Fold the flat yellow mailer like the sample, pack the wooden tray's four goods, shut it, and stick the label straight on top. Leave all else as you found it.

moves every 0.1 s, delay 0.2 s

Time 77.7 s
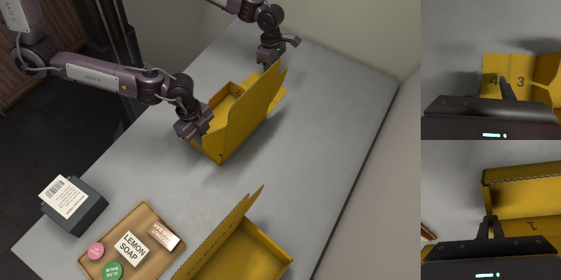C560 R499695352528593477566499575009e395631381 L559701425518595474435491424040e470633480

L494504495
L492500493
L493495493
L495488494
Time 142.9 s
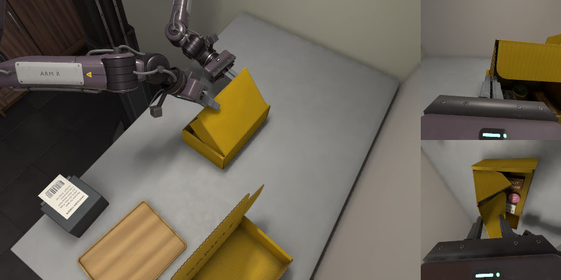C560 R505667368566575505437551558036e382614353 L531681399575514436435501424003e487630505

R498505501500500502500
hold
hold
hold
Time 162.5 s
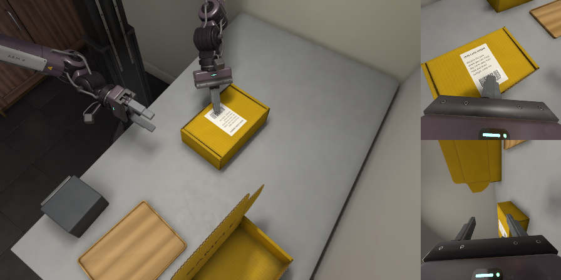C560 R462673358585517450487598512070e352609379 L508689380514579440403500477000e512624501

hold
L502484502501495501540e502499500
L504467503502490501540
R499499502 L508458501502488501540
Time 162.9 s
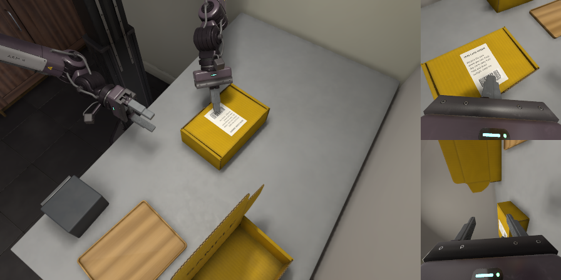C560 R462673358585517450487598512070e352609379 L508688381514579440403500476000e512624501

L510459500502488501540
L511459499502488501540
R500500501 L511463499503489500540
L508477500502493500531
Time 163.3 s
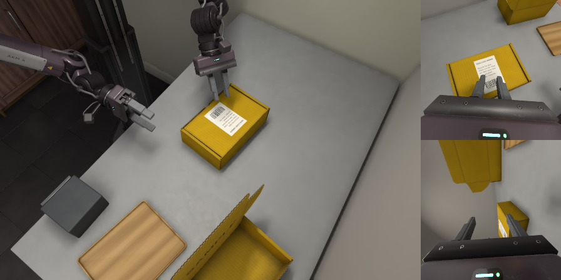C560 R462673358585517450487598512070e352608379 L512670380523581446409499459032e511624500

L503492500
hold
hold
hold
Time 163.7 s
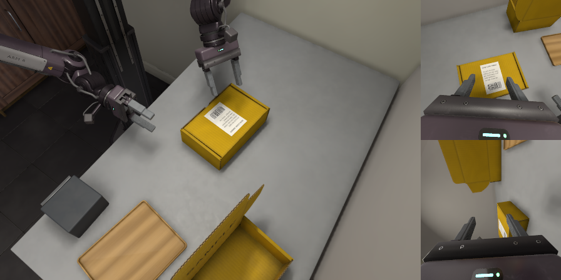C560 R462673358585517450487598512070e352609379 L515662380527582450413500452071e507627497

hold
hold
hold
hold
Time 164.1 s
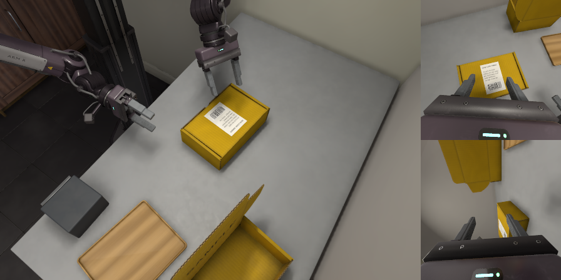C560 R462673358585517450487598512070e352609379 L515662380527582450412500452071e507627497

hold
hold
hold
hold
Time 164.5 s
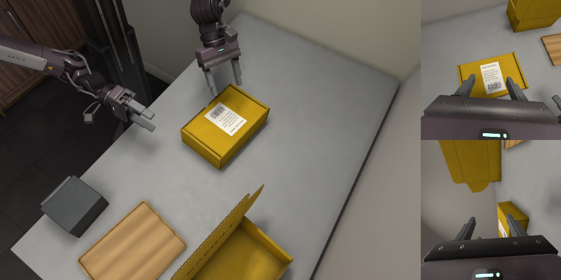C560 R462673358585517450487598512070e352609379 L515662380527582450412500452071e507627497

hold
hold
hold
hold
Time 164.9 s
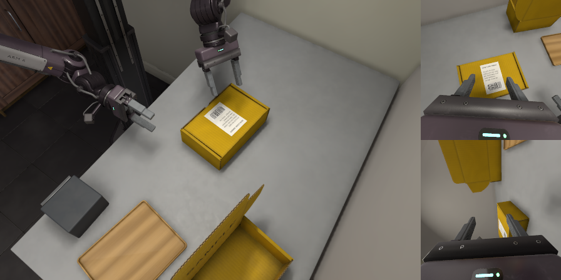C560 R462673358585517450487598512070e352609379 L515662380527582450412500452071e507627497

hold
hold
hold
hold
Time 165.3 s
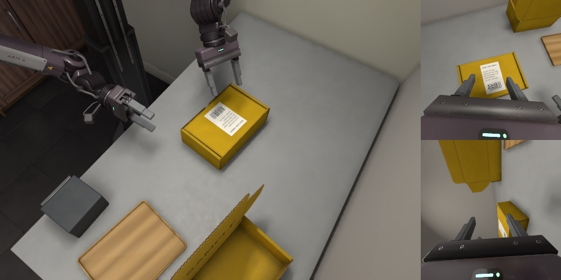C560 R462673358585517450487598512070e352609379 L515662380527582450412500452071e507627497

done
